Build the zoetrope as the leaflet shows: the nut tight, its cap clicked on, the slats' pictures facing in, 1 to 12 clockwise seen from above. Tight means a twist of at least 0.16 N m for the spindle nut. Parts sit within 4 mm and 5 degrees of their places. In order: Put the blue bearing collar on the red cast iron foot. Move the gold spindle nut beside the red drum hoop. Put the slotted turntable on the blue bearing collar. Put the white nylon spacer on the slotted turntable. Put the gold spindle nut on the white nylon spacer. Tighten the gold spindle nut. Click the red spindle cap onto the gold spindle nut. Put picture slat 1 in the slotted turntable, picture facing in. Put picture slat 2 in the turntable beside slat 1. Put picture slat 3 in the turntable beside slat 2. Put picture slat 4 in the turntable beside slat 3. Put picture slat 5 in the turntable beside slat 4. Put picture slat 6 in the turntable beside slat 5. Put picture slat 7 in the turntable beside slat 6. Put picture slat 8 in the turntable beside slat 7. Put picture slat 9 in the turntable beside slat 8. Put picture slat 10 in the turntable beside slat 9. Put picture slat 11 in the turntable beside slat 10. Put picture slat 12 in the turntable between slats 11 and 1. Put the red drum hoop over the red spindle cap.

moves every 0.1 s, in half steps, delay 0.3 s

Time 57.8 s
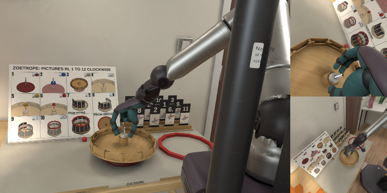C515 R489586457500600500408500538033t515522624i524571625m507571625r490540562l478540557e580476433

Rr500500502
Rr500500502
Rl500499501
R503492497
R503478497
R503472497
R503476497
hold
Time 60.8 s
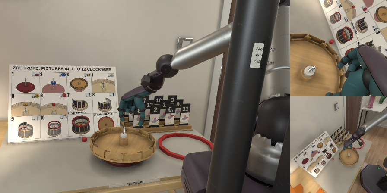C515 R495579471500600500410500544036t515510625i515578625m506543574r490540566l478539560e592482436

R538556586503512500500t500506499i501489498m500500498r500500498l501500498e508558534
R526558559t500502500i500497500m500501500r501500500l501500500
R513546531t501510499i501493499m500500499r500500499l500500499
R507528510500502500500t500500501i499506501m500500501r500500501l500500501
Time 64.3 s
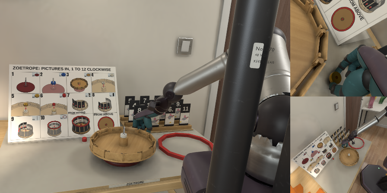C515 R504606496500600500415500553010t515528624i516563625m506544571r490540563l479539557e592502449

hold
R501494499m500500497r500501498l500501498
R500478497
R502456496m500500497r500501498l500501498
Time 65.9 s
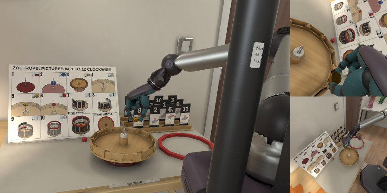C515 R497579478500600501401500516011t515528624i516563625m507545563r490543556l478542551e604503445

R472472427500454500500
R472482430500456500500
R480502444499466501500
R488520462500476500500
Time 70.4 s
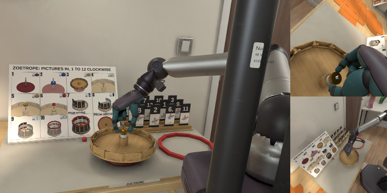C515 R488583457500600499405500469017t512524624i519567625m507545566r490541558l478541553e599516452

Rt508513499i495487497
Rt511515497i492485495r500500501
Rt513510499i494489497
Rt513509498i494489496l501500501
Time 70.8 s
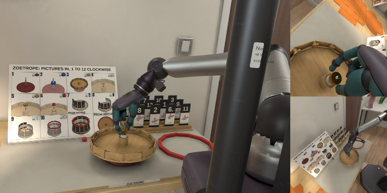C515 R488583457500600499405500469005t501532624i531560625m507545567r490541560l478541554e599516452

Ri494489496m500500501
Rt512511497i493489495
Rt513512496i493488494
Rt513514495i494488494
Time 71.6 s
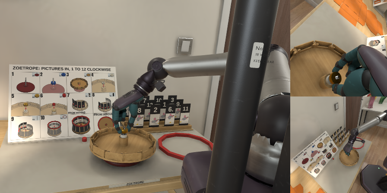C515 R488583457500600499405500469009t510529624i520562625m507545569r490542561l479541555e599516453

Rt501497499i498505500
Rt500496500i499505500
Rt496498500i504503500
Rt490501500i510500500
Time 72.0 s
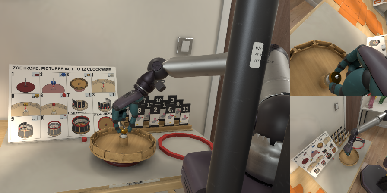C515 R489583457500600499405500469012t515527624i516564626m507545569r490541562l479541555e599516452

Rt486505500i514496500
Rt487507500i512494500
Rt495509500i505492499
Rt505512499i497488498
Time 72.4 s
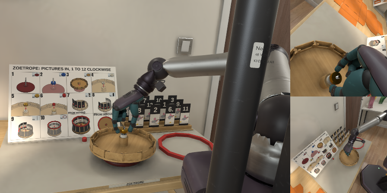C515 R489583457500600499405500469016t511525624i520568626m507545569r490542562l479541555e599516452

Rt511515498i492485496
Rt513510499
Rt513509499
Rt513510498
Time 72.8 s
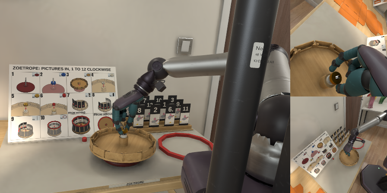C515 R489583457500600499405500469003t501533624i530559625m507545569r490542562l479541555e599516452

Rt512511497i494489495
Rt512512496i493488494
Rt513513495i493488494
Rt512514495i494487495
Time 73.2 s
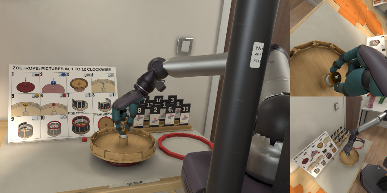C515 R489583457500600499405500469004t505532625i527559626m507545569r490542562l479541555e599516452

Rt512516495
Ri498486495
Rt504500500i497501500
Rt502498499i498503500
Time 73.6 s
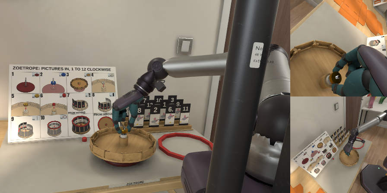C515 R488583457500600499405500469009t510529624i520562625m507545569r490542562l479541555e599516452

Rt501496499i498505500
Rt499497500i502504500
Rt492499500i507502500
Rt487503500i513497500
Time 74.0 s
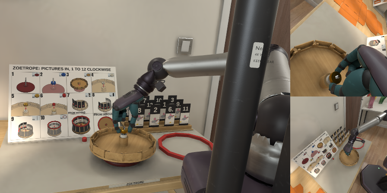C515 R489583457500600499405500469013t515527625i516565626m507545569r490542562l479541555e599516452

Rt486507500i514494500
Rt491508500i508492500
Rt500511499i500490498
Rt509514498i494486496
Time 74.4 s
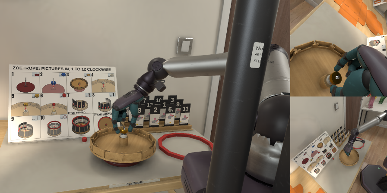C515 R489583457500600499405500469016t509525624i523567626m507545569r490542562l479541555e599516452

Rt511515497i492485495
Rt513509499i494489496
Ri494489496
Rt514509498i494489495
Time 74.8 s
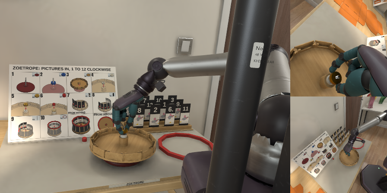C515 R489583457500600499405500469002t502534624i529558625m507545569r490542562l479541555e599516452

Ri493489495
Rt514512496
Rt513513496i494487495
Rt513515495
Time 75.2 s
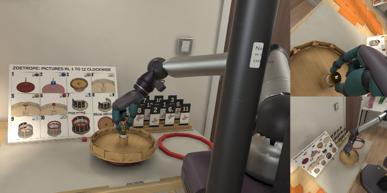C515 R488583457500600499405500469004t504533624i527559626m507545569r490542562l479541555e599516452

Rt512516495i496486495
hold
Rt503499499i498502500
Rt501496499i499505500
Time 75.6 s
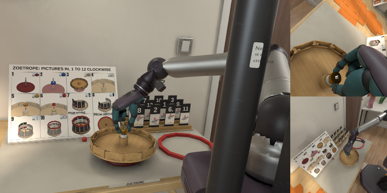C515 R488583457500600499405500469010t511529625i519562626m507545569r490542562l479541555e599516452

Rt500496499i501505500
Rt495498500i505503500
Rt489502500i511499500
Rt485506500i514495500
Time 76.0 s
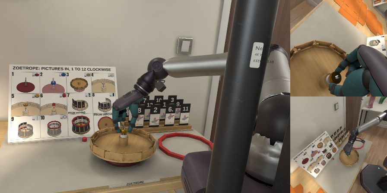C515 R489583457500600499405500469015t516526624i515566626m507545569r490542562l479541555e599516452

Rt489508500i511493500
Rt497509500i504491499
Rt506512499i496487497
Rt511515498i492485495
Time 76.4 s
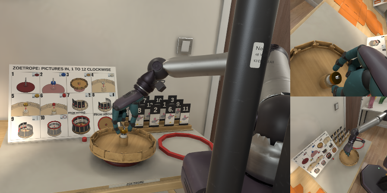C515 R489583457500600499405500469014t506527624i526566626m507545569r490542562l479541555e599516452

Rt513510499i493489496
hold
Rt513510498i494489496
Rt513511496i494489495
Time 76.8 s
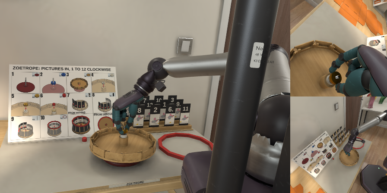C515 R489583457500600499405500469002t502534624i529558625m507545569r490542562l479541555e599516452

Rt513512496i494488495
Rt513514495i494488494
Ri494487495
Rt511516495i495486495
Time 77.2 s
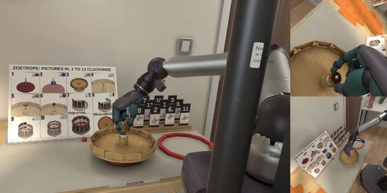C515 R489583457500600499405500469007t507531625i525560626m507545569r490542562l479541555e599516452

hold
Rt503500499i497501500
Rt501497499i499504500
Rt500496500i499505500
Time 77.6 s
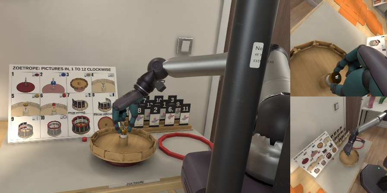C515 R489583457500600499405500469010t515528625i517563625m507545569r490542562l479541555e599516452

Rt497498500i503504500
Rt491500500i509501500
Rt486504500i513496500
Rt486507500i513493500
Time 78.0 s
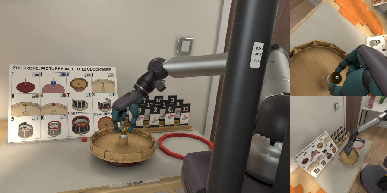C515 R489583457500600499405500469015t516525624i515566625m507545569r490542562l479541555e599516452

Rt493508500i506492500
Rt503511499i499489498
Rt510515498i493486496
Rt511515497i492486495
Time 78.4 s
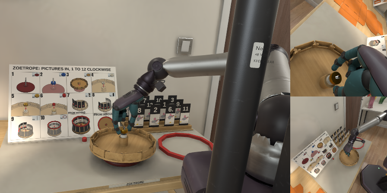C515 R489583457500600499405500469012t503528624i528564626m507545569r490542562l479541555e599516452

Rt513510499i494489496
Rt513509498
Rt514510497i495489495
R503500497t514511497i493488495
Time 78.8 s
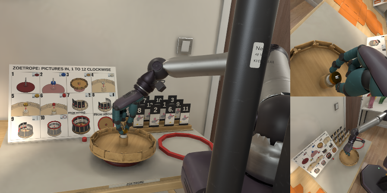C515 R489583457500600499405500469002t502534624i528558625m507545569r490542562l479541555e599516452

Rt514512496
Rt514513496i494487495
Rt513515495i495486495
hold
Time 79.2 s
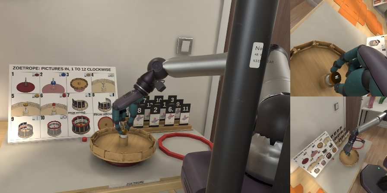C515 R488583457500600499405500469006t505532624i525560626m507545569r490542562l479541555e599516452

Rt509517495i498485495
Rt502498499i498503499
Rt501496499i499505499
Rt499496500i502505500
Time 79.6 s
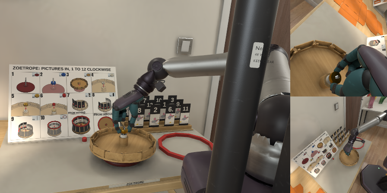C515 R489583457500600499405500469010t514528625i517563626m507545569r490542562l479541555e599516452

Rt494498500i507502500
Rt488502500i512498500
Rt485506500i513494500
Rt490508500i509493500
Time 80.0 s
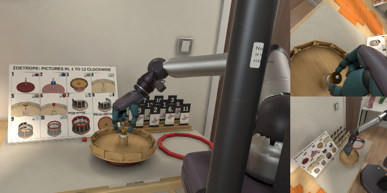C515 R489583457500600499405500469016t515525624i516568625m507545569r490542562l479541555e599516452

Rt499510500i502491499
Rt508514499i495487497
Rt511515497i492485495
Rt512510499i493489497
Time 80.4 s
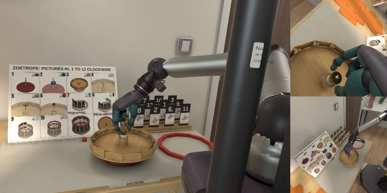C515 R489583457500600499405500469010t501529624i530563625m507545569r490542562l479541555e599516452

Rt513509498i494489496
Ri494489496
Rt513511497i494488495
Rt513513496i494488495
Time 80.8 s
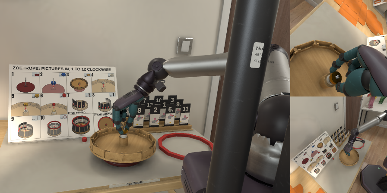C515 R489583457500600499405500469002t502534624i528559625m507545569r490542562l479541555e599516452

Rt512514495i494487494
Rt512515495i495486495
Ri496486495
Rt509517495i498485495
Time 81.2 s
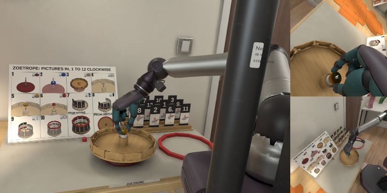C515 R489583457500600499405500469008t508530625i524561626m507545569r490542562l479541555e599516452

Rt503499499i497502499
Rt501496499i498505499
Rt500496499i499505500
Rt496498500i504503500
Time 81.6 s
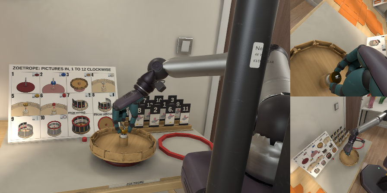C515 R489583457500600499405500469010t516528625i516563626m507545569r490542562l479541555e599516452

Rt490501500i510499500
Rt486505500i514495500
Rt487507500i512494500
Rt495509500i505492500
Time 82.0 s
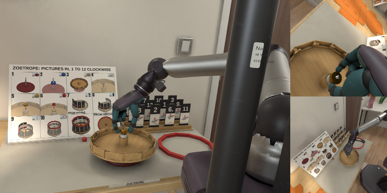C515 R489583457500600499405500469017t515524624i516568625m507545569r490542562l479541555e599516452

Rt504512499i497489498
Rt510515498i492485496
Rt513510499
Ri494489496
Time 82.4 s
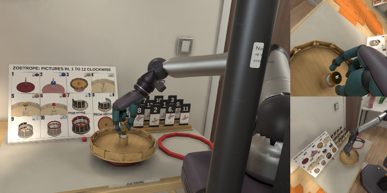C515 R489583457500600499405500469007t500531624i531562625m507545569r490542562l479541555e599516452

Rt513510498
Rt513511497i494488495
Rt513511496i493488494
Rt513512496
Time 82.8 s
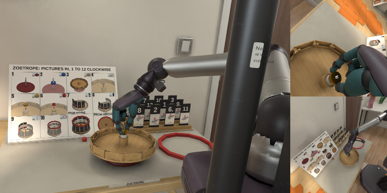C515 R489583457500600499405500469003t503533624i527559626m507545569r490542562l479541555e599516452

Rt513514495i494487494
Rt512515495i496486495
Rt511516495
Rt504500499i498501500
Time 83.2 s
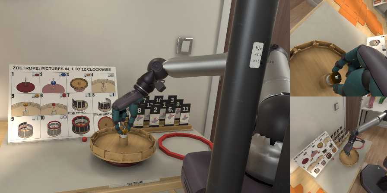C515 R488583457500600499405500469009t508530624i521562625m507545569r490542562l479541555e599516453

Rt502497500i499503500
Rt500496500i499505500
Rt498497500i502503500
Rt492499500i507501500
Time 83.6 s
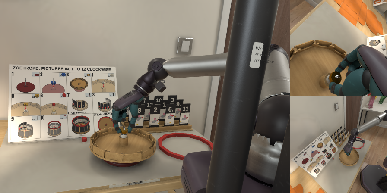C515 R489583457500600499405500469012t516527624i516564625m507545569r490542562l479541555e599516452

Rt487503500i513497500
Rt486507500i514494500
Rt491508500i508493500
Rt501511499i500490498
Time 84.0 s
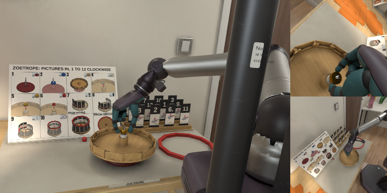C515 R489583457500600499405500469017t513524624i518568625m507545569r490542562l479541555e599516452

Rt509514498i494486496
Rt511515497i492485495
Rt513509499i494489497
Ri494489496
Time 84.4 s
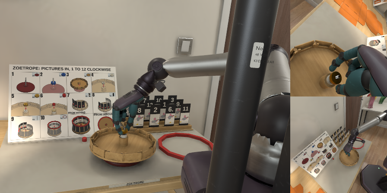C515 R489583457500600499405500469005t501533624i530560625m507545569r490542562l479541555e599516452

Rt514509498i494489495
Rt513511497i493488495
Rt514512496
Ri494487495
